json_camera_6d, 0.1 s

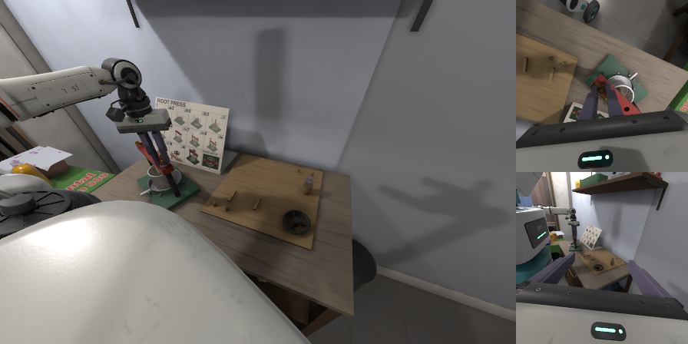R 424 148 47, -55 -40 73, 83 -32 46, 128. L -322 -38 578, 0 75 66, -99 10 -12, 18. Base. Head 43 41. Camera 552, 0 -75 -66
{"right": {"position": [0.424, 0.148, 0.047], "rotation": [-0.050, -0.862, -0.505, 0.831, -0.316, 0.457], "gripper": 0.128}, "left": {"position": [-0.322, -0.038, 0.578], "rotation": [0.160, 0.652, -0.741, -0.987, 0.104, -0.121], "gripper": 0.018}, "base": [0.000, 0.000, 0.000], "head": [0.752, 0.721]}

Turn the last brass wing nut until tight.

{"right": {"position": [0.424, 0.148, 0.048], "rotation": [-0.050, -0.862, -0.505, 0.831, -0.316, 0.457], "gripper": 0.128}, "left": {"position": [-0.322, -0.038, 0.578], "rotation": [-0.230, 0.643, -0.731, -0.973, -0.153, 0.172], "gripper": 0.000}, "base": [0.000, 0.000, 0.000], "head": [0.750, 0.721]}
